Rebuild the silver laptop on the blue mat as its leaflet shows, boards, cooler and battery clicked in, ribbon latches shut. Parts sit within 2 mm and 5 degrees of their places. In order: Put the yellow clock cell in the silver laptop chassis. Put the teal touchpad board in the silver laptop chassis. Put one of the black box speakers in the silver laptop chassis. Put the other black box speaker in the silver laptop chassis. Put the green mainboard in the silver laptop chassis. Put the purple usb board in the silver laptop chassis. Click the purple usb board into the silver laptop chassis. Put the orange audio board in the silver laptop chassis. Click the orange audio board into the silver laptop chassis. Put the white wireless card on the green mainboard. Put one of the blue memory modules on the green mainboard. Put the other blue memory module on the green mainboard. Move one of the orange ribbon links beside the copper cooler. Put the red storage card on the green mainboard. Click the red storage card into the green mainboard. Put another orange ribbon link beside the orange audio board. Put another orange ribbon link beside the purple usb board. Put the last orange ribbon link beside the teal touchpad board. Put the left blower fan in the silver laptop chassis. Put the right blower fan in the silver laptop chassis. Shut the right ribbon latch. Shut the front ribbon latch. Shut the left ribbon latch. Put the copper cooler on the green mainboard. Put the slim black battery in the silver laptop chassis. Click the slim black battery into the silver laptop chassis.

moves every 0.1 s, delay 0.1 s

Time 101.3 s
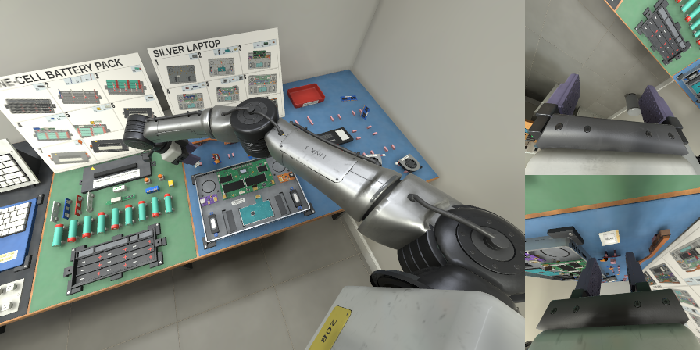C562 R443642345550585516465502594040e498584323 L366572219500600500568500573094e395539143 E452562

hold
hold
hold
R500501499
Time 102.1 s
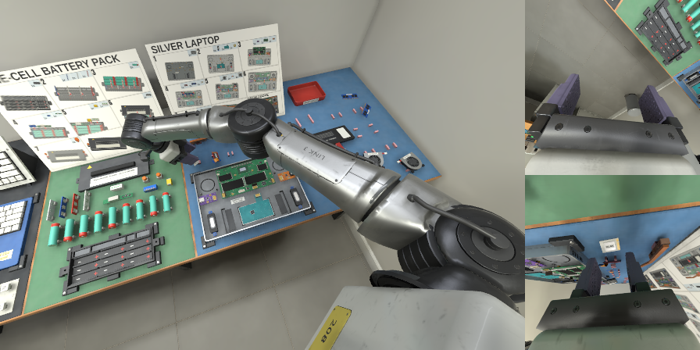C562 R441643345549586516465503594040e496584322 L366571219500600500568500573094e395539144 E452562

R505510502
R507511503
R506509501
R504507501
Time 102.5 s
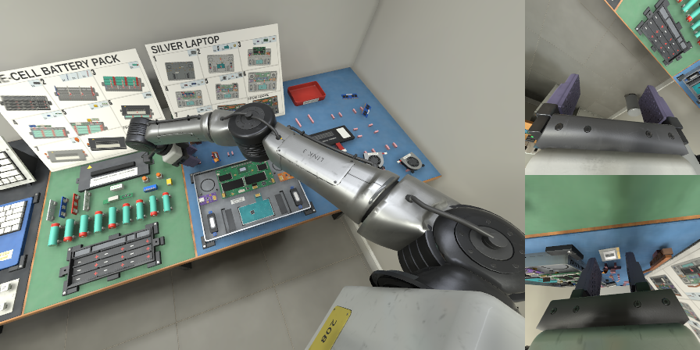C562 R442647346549586515465503593040e497586322 L366571219500600500568500573094e395539144 E452562

R502505501
R501503501
hold
R500500500500500500485
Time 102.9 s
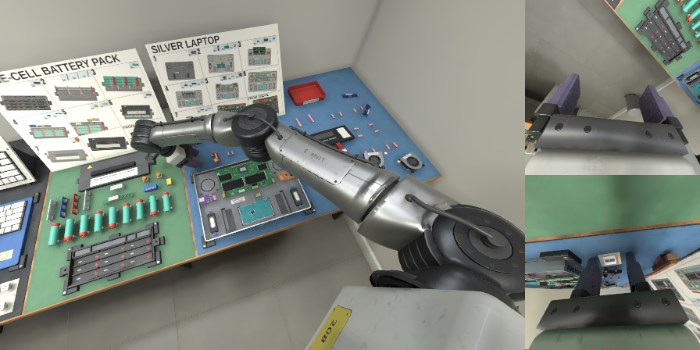C562 R443649346549586515465503593040e498588323 L366571219500600500568500573094e395539144 E452562

hold
R500500500
hold
hold
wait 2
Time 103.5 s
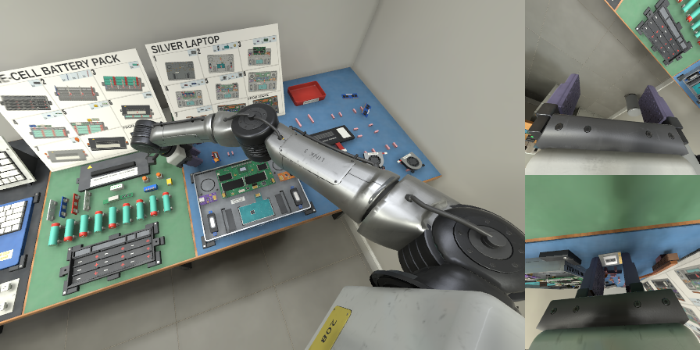C562 R444649346549586515465503593030e498588323 L366571219500600500568500573094e395539144 E452562

hold
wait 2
R498489499
R498478498500501501500
R506469497500508503500
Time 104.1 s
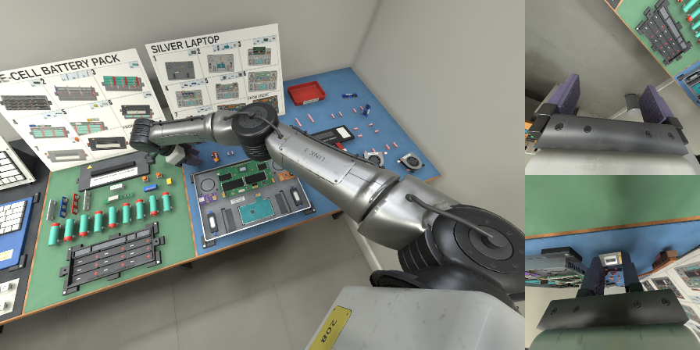C562 R443646346548586515465503593029e498587323 L366571219500600500568500573094e395539144 E452562

R519469496499517505500e530479529
R535478493498527508500e546482538
R546489490498535511500e562492541
R552496488500540512500e572502538
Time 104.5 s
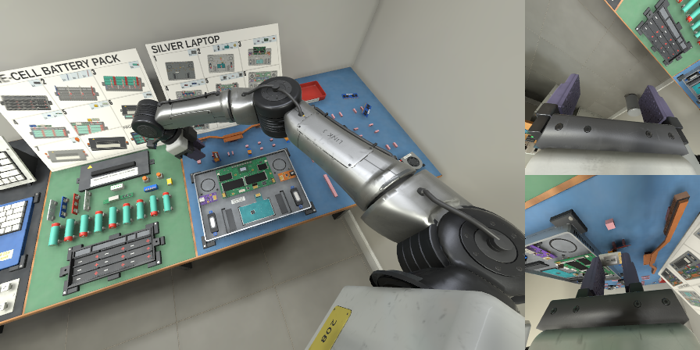C562 R452636343542591503491501600029e509580333 L366571219500600500568500573094e395539143 E452562

R552498489502541512500e577503532
R551500490503541512500
R550501490504541511500
R550502491506541510500
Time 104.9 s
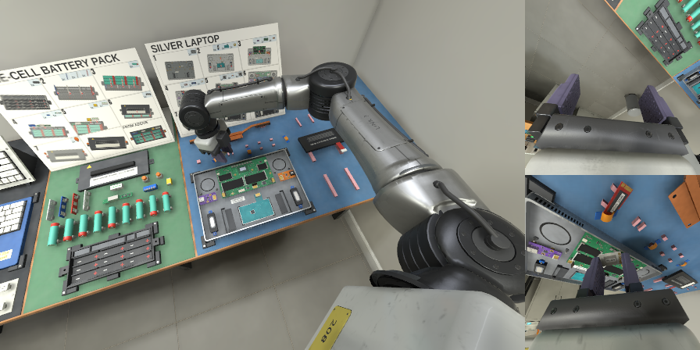C562 R473635339522597488546501589029e540580346 L366571219500600500568500573094e395539144 E452562

R550504492508540509500
R548505493509538507500
R543506494508534506500
R533510495507527504500
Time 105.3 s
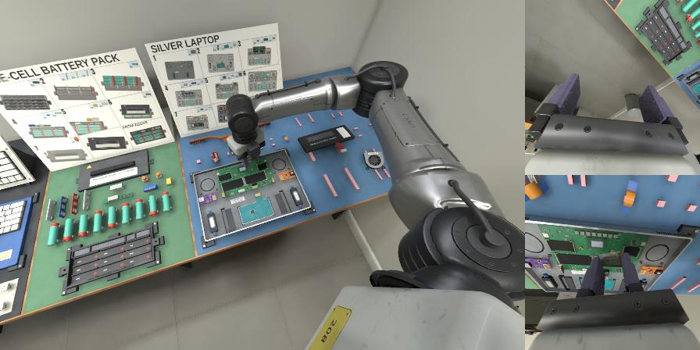C562 R493636335505600493586500551029e568580348 L366571219500600500568500573094e395539144 E452562

R524515497505519502500
R513517498503511501500
R505516500
R500510500
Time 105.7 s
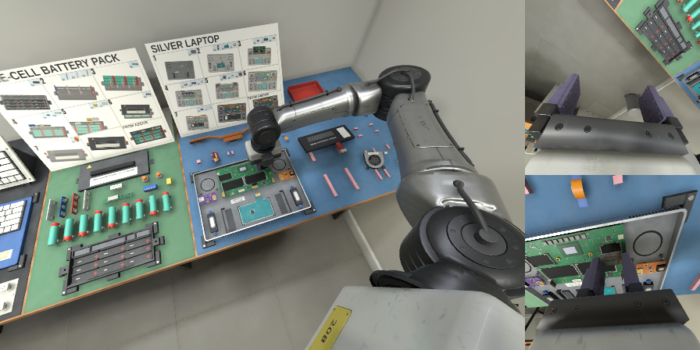C562 R501642334500600499596500529029e581581346 L366571219500600500568500573094e395539144 E452562

hold
R500500500
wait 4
R500501500500500499500
hold
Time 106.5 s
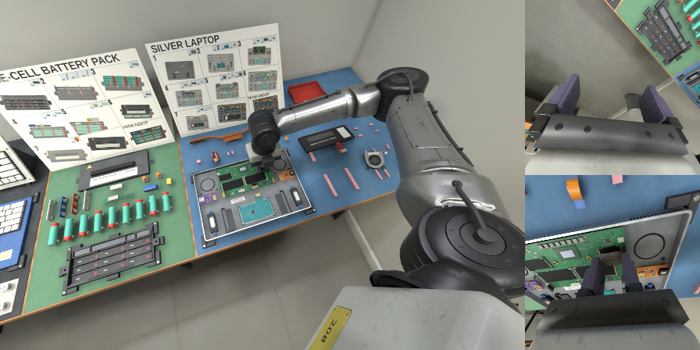C562 R501644334500600499595500530029e581582346 L366571219500600500568500573094e395539144 E452562

R500502500
R500504500
R500505500
R500504500
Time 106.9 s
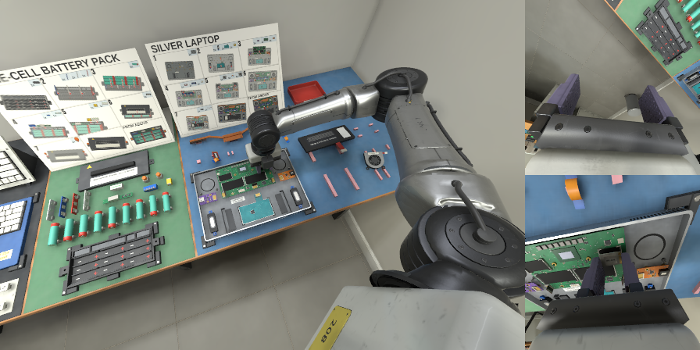C562 R501645334501600499595499530029e580583346 L366571219500600500568500573094e395539144 E452562

R500504500
R500504500
hold
hold
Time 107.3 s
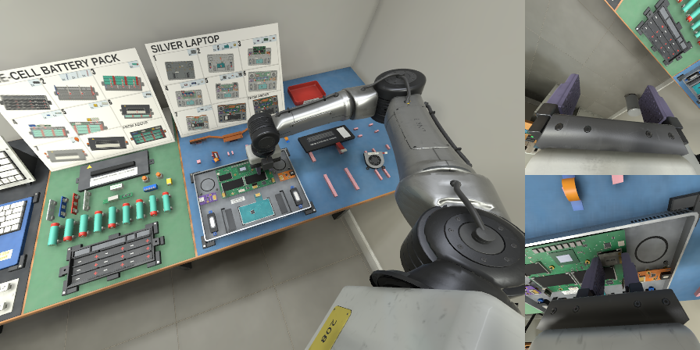C562 R501647334501600499595499530029e580584346 L366571219500600500568500573094e395539144 E452562

hold
hold
hold
R500500500500500500510
R500500500500500500504
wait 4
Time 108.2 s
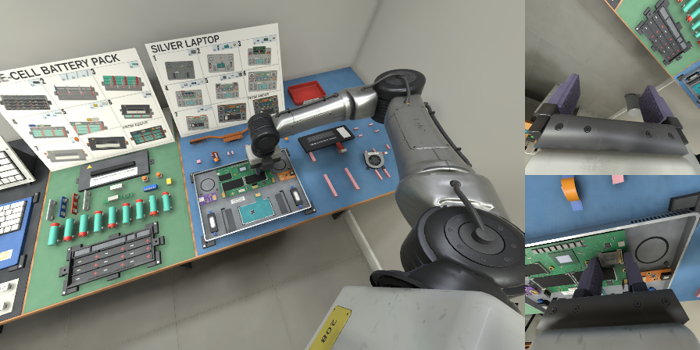C562 R501647334501600499595499530033e580584346 L366571219500600500568500573094e395539144 E452562

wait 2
R500496500
R500493500
R500494500
R500498501500500500467
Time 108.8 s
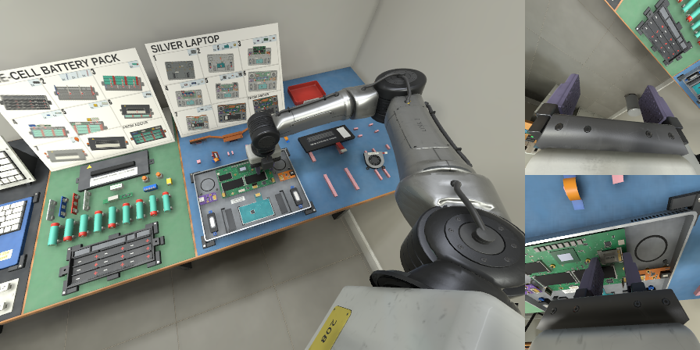C562 R501645334501600499595499530033e580583346 L366571219500600500568500573094e395539144 E452562

R498501505
R496501509501500501500
R497501507
R499500503501500500500
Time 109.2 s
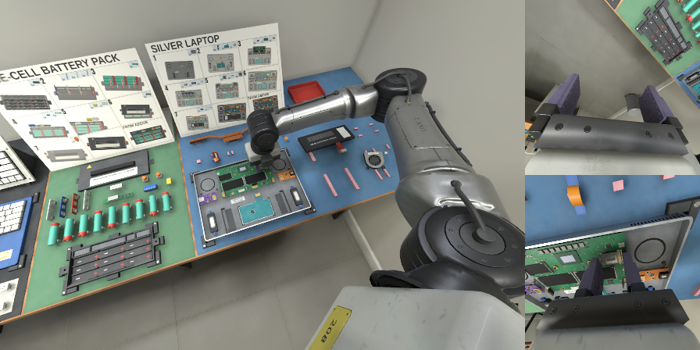C562 R500645336501600499595500530033e580583346 L366571219500600500568500573094e395539144 E452562

hold
hold
hold
hold
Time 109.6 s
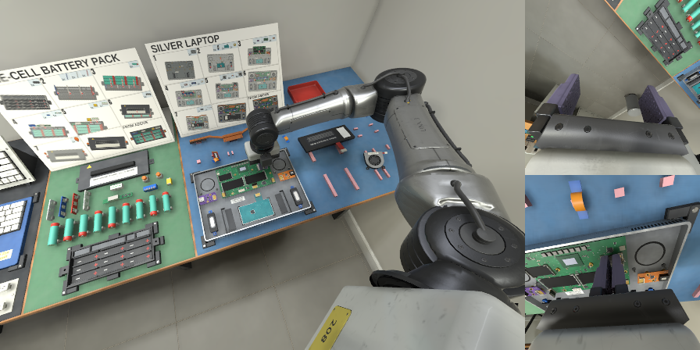C562 R500645336501600500595499530000e580583346 L366571219500600500568500573094e395539144 E452562

R500503500
R500505500
R500505500
R500503500
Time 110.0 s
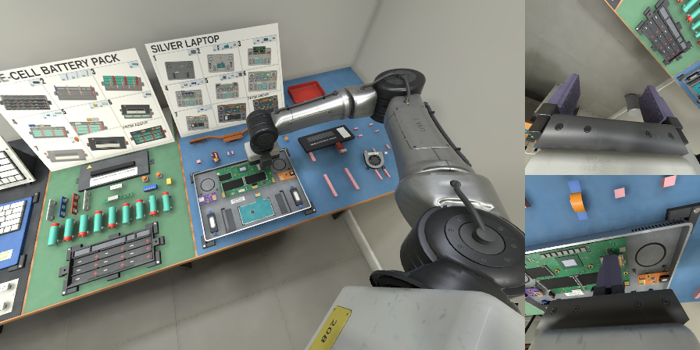C562 R500646337501600500595499530000e579584346 L366571219500600500568500573094e395539144 E452562

R500502500
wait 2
R500502500
R500503500
R500504500
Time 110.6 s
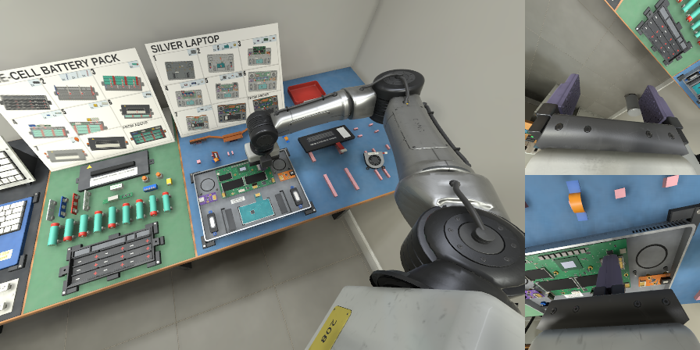C562 R500647337501600500595499530000e579584346 L366571219500600500568500573094e395539144 E452562

R500505500
hold
R500506500
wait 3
R500494500
R503483501501502500500
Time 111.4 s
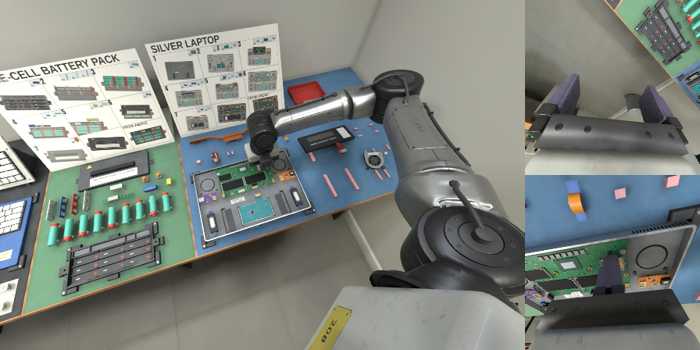C562 R500647336501600499595500530000e579584346 L366571219500600500568500573094e395539144 E452562

R514473509500509500500
R529472519498518500540
R544480528496527500540
R554489533495534500540
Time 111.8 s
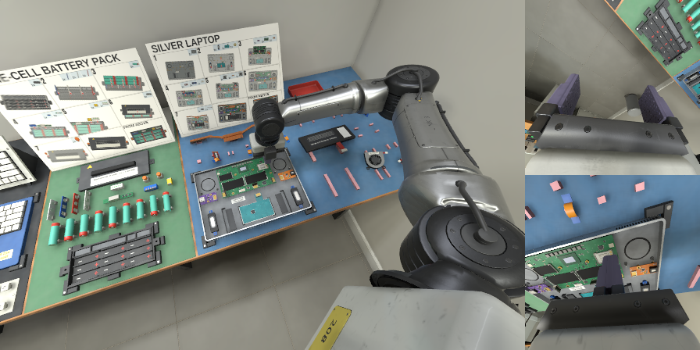C562 R506638340501600499598500518000e586580345 L366571219500600500568500573094e396539144 E452562

R558495535495537500540
R557495536495537501540
R557496536495537502540
R557497537495537503540
